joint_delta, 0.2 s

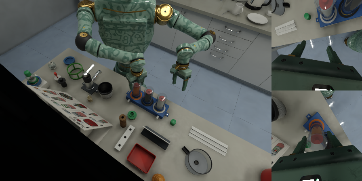R joints 101 -5 -99 76 123 -97 77, 464 95 142, 0 2 -100, -55 84 1, 69. L joints 59 69 -45 123 102 -113 -155, 471 349 176, 32 8 -94, -79 -52 -31, 72. Torso joints 287. Base. Camera 1021 99 898, -57 -1 -82, -5 100 3

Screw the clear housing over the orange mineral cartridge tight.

R499500500498500500499479 B500500500
